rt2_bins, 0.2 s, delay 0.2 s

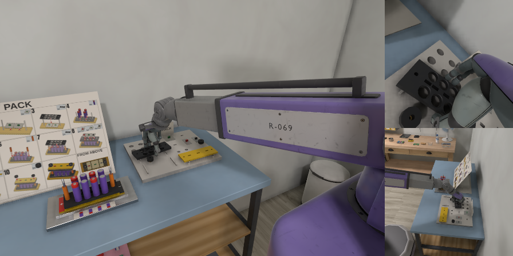R 764 151 853, 0 0 -100, 100 10 0, 63, tips 15 9 122, 24 87 123, 6 87 122, -9 32 78, -18 32 70. Base. Camera -9 408 1317, 79 -45 -42, -50 -87 0

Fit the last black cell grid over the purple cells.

0 128 128 128 128 128 128 110 128 128 128 128 126 128 128 127 128 128 128 128 128 128 128 128 128 128
